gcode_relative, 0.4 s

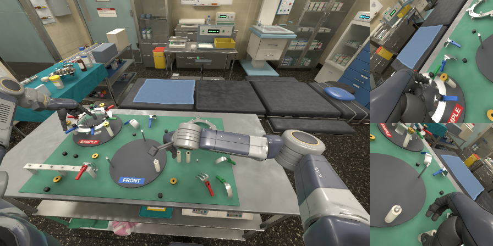R 469 84 105, 0 1 -100, 86 52 0, 31, tips 15 24 124, 24 70 125, 6 70 126, -10 41 65, -21 39 59. L 563 521 179, 0 0 -100, -88 48 0, 72, tips 15 12 123, 15 -105 124, 6 -44 74, -10 -40 66, -21 -38 60. Base. Camera 117 6 610, 73 4 -68, 6 -100 0

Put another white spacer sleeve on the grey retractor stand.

T1 G91 G1 X14.7 Y-22.7 Z-3.9 A-0.2 B0.1 C7.9 S31.5
T1 M100 (ring) 0.1 -1.3 0.7
T2 G91 G1 X-0.2 Y0.4 Z-0.1 A0.0 B0.0 C0.0 S71.2
